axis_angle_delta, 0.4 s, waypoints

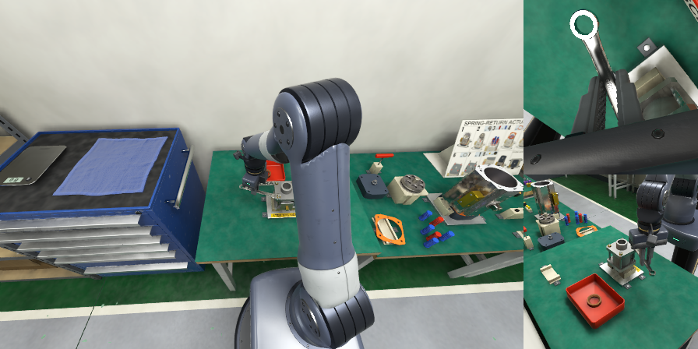R 458 154 133, -1 2 -100, 90 -44 -2, 13. Base. Head -3 50. Camera 16 151 753, 64 -3 -76, -5 -100 0

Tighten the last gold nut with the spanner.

position: 1.5 -0.8 0.1; rotation: 0.00 -0.16 -0.99 7.2; gripper: 0.0
base: 0.0 0.0 0.0
head: 0.1 -0.1
